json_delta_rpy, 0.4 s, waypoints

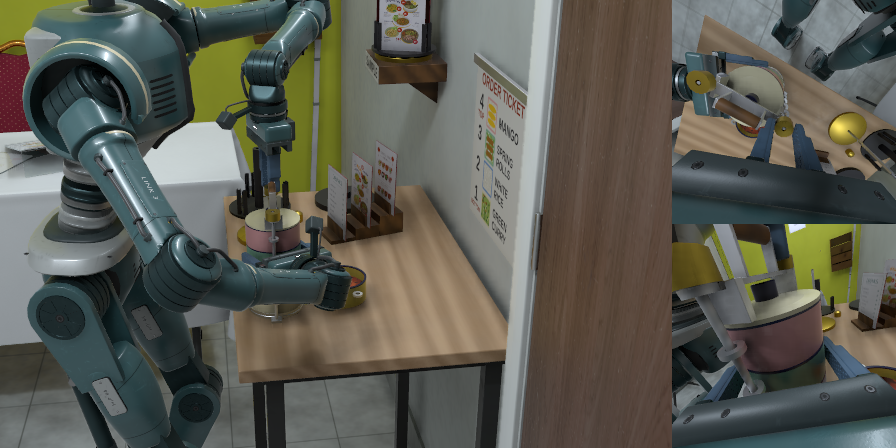R 302 -47 108, -51 85 -12, 86 52 0, 95. L 294 9 221, 0 0 -100, -43 90 0, 26. Base. Camera 463 -1502 812, -3 91 -41, 100 3 -1

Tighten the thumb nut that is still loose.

{"right": {"position": {"x": -0.4, "y": -0.1, "z": 0.3}, "rotation": {"roll": 0.1, "pitch": 0.1, "yaw": 0.9}, "grip": 0.82}, "left": {"position": {"x": -0.2, "y": 0.2, "z": -1.0}, "rotation": {"roll": 0.1, "pitch": 0.0, "yaw": -52.4}, "grip": 0.14}}
